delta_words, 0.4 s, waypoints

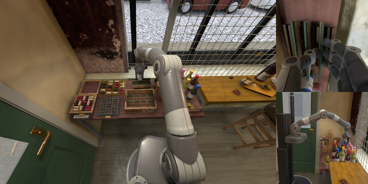R 16 722 709, 0 100 2, -4 -2 100, 1, tips 0 -16 176, 30 9 178, 0 8 178, -30 8 178. Base. Camera 1664, 0 80 60, 100 0 0

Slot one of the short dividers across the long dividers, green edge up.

R up 4 close 1t500537479i500481490m500481490r500481491 B500500500
